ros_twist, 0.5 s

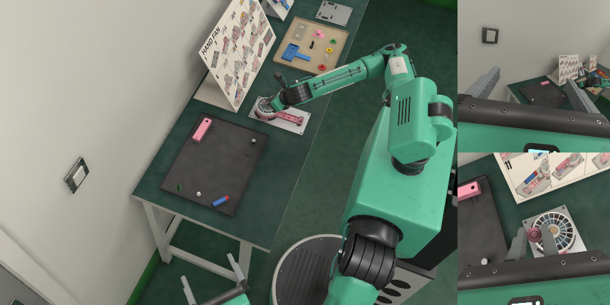R 540 -413 106, 64 -15 -75, -22 -98 1, 24. L 417 417 475, 73 -69 -7, -67 -73 13, 110. Base. Camera 252 718 1526, 20 -50 -84, -92 -38 1

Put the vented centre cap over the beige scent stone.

right_twist: {linear: {x: 0.005, y: -0.062, z: -0.038}, angular: {x: 0.00, y: -0.01, z: -0.03}}
right_gripper: {position: 0.001}
left_twist: {linear: {x: 0.000, y: -0.001, z: 0.000}, angular: {x: 0.00, y: 0.00, z: 0.00}}
left_gripper: {position: 0.110}
cmd_vel: {linear: {x: 0.000, y: 0.000}, angular: {z: 0.000}}
